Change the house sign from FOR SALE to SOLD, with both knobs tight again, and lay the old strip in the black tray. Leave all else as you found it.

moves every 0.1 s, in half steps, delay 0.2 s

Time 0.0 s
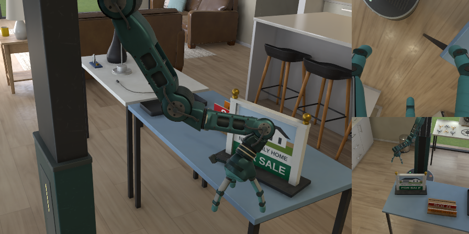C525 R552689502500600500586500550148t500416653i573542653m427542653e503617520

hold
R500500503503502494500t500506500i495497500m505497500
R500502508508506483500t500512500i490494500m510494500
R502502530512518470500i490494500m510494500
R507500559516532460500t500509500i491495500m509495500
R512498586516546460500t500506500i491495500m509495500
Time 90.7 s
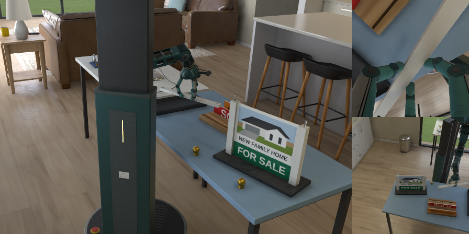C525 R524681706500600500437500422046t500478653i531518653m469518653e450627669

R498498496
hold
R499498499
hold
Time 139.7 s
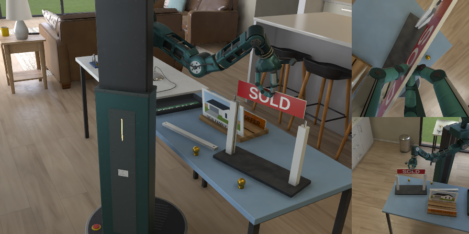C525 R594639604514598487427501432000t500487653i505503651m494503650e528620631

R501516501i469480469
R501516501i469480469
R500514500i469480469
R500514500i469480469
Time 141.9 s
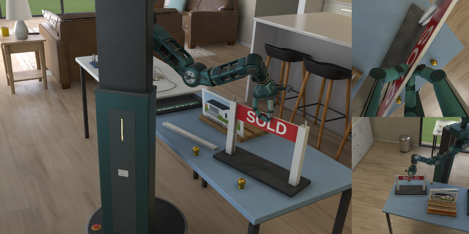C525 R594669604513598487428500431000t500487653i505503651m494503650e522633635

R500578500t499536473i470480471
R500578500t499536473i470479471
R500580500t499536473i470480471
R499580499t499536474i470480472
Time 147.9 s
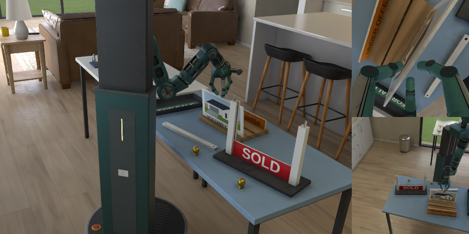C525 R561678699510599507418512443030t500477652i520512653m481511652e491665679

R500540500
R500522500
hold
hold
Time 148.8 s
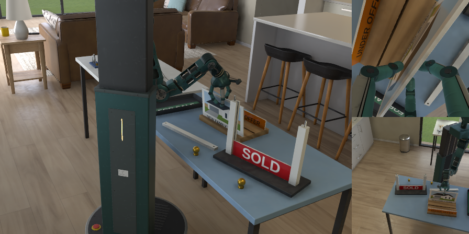C525 R561687699510599507419513443027t500478652i519511653m481511652e486667678

Rt500505500i495497499m504498500
Rt500505500i495497500m504498500
Rt500501500m504498500
Rt500499499i496498500m504498500
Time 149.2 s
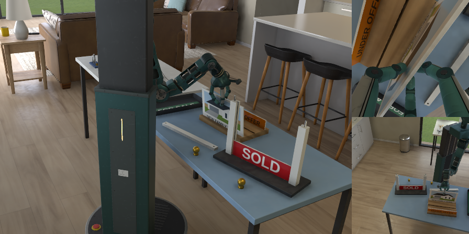C525 R561687699510599507419513443015t500484653i513508652m486508652e486667678

Ri495497500m504498500
Ri495497500m504498500
Ri495497500m504498500
Rm504497500
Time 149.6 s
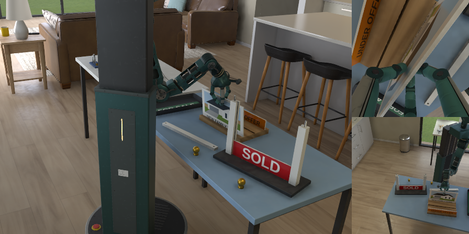C525 R561687699510599507419513443009t500483652i509505653m490506652e486667678

Ri497498499m505497500
Rt500506498i491495494m508495495
Rt500518491i476486481m522487482
Rt500528482i464479465m533481466
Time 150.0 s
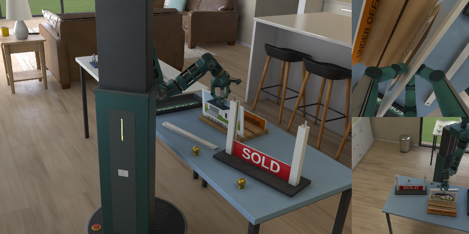C525 R561687699510599507419513443006t500483652i507504654m493504654e486667678

Rt500530480i462478461m535480463
Rm535480464
hold
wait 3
R500496500
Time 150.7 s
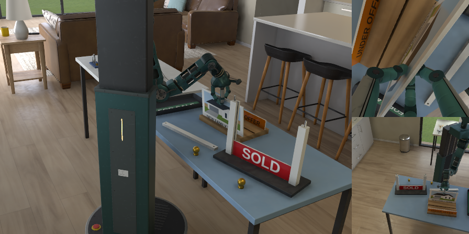C525 R561687699510599507419512443000t500487651i505503652m495503651e486667678

hold
hold
hold
R497482500
R497462497
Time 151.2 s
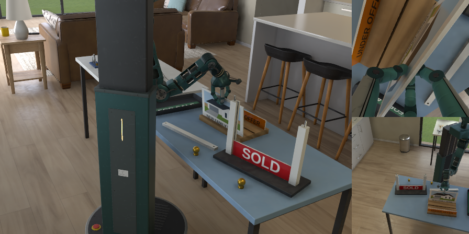C525 R561687699510599507419512443000t500487651i505503652m495503651e486667678

R504446493499498499500
R518438487497496500500
R540432472497494500500
R561428459497494500500
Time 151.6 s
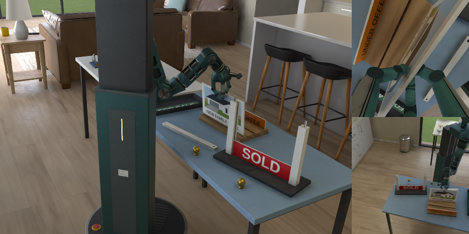C525 R563677698511599506420512442000t500487651i505503652m495503651e493665678

R571428446
R570432437501496501500
R563434430503498503500
R557434425504500501500
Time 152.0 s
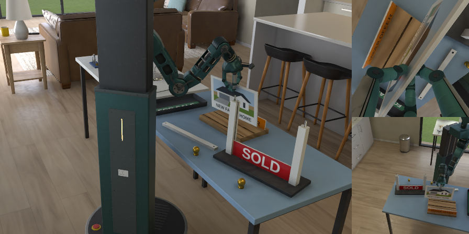C525 R576662687510599506422511439000t500487651i505503652m495503651e512655674

R550436421504500501500
R546436417
R543436414503500503500
R537438411
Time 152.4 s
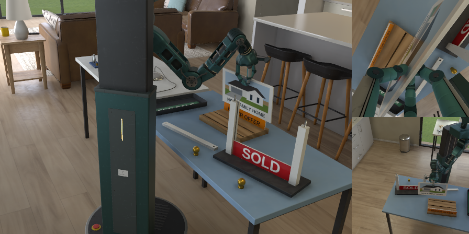C525 R587649670508599509422512439000t500487651i505503652m495503651e525643663

R531438409504502501500
R524440407
R519440405501500501500
R516440405500498503500
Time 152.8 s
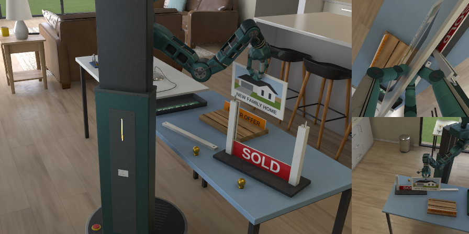C525 R594636651506599511421512440000t500487651i505503652m495503651e533628650

R511440403500498503500
R507442402499498501500
R503444401496498502500
R500444401494496503500
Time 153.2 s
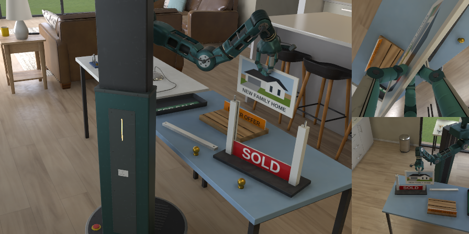C525 R597624630504599512422510439000t500487651i505503652m495503651e536611637

R494448404492492503500
R490454408489490500500
R490470432486490500500
R493484458489492500500
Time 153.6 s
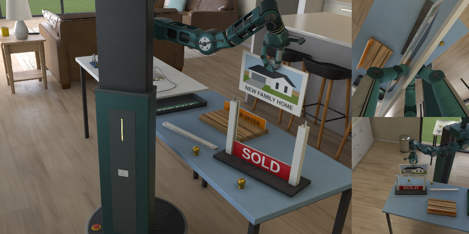C525 R595613610501600506425505434000t500487651i505503652m495503651e535590627

R497500483492494500500
R498506496
R501506501
R500502500
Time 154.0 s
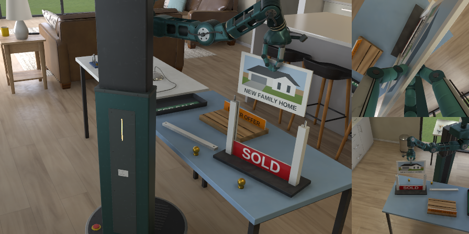C525 R594612604501600500428501431000t500487651i505503652m495503651e534586625

hold
hold
hold
hold
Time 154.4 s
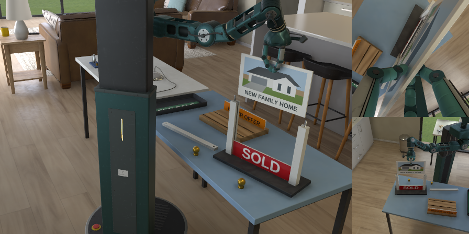C525 R594613604501600500428501431000t500487651i505503652m495503651e534586625

R500500503
hold
hold
hold
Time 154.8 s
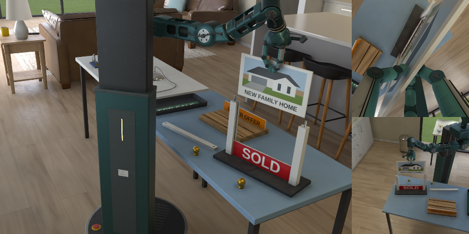C525 R595613604501600500428501431000t500487651i505503652m495503651e534587626

R497504500
R497512500499502501500
R497518500
R499516501
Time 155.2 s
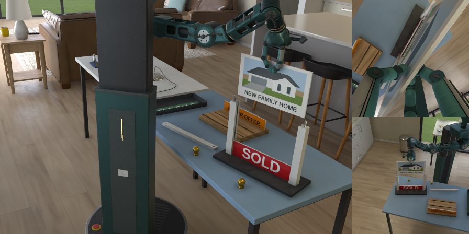C525 R594614604500600500427500431000t500487651i505503652m495503651e534588626

R497516500499500501500
R497516500
R497516500499500501500
R500514500
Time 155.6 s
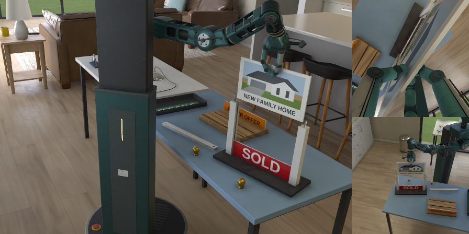C525 R594618604499600499427499432000t500487651i505503652m495503651e534592626

R500512500
R500510500
R499510501
R499508501
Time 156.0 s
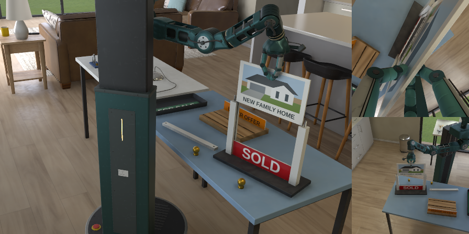C525 R594621604499600499427498432000t500487651i505503652m495503651e534594626

R497506500
hold
hold
hold
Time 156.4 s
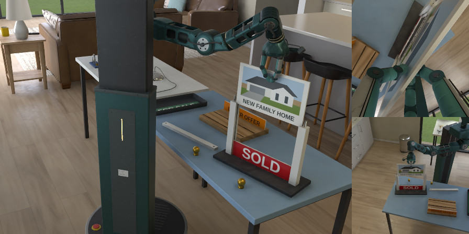C525 R594623604499600499427498432000t500487651i505503652m495503651e534595626

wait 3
R500496500
hold
R500498500
hold
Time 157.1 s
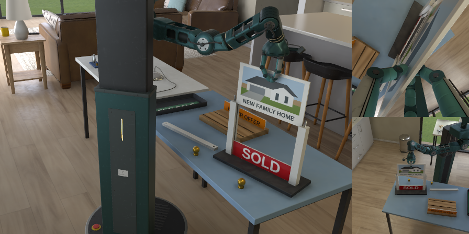C525 R594623604499600499427498432000t500487651i505503652m495503651e534595626

R500502500
R499512501
R499526501
R499544501
R499562499
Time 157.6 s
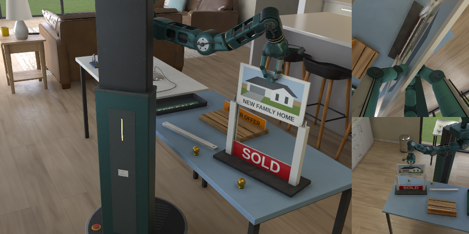C525 R594625604499600499427498432000t500487651i505503652m495503651e534597627

R499574499
R500576500
R499578501
R499578501
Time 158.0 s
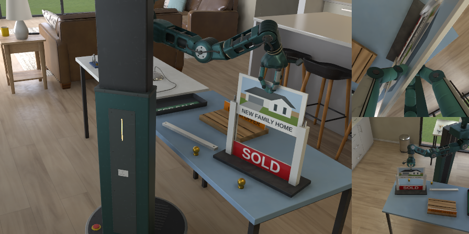C525 R594638604499600499427498432000t500487651i505503652m495503651e532607628

R499578501
R500576500
R500568500
R499556501
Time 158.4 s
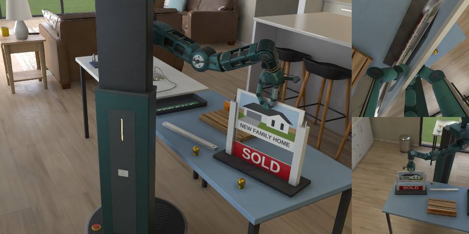C525 R594655604499600499427498432000t500487651i505503652m495503651e530615629

R499538501
R499524501
R500510500
hold
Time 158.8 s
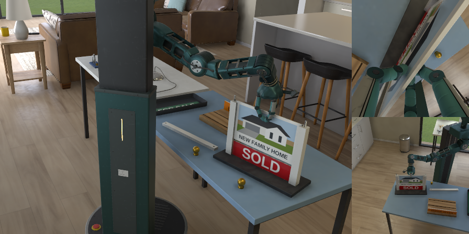C525 R594666604499600499427498432000t500487651i505503652m495503651e528619630

hold
Rt500522486i470483473m528484475
Rt500508496i488493493m511494493
Rt500499500i501500500m499500500
Rt500499500
Rt500499500i501501500m499501500
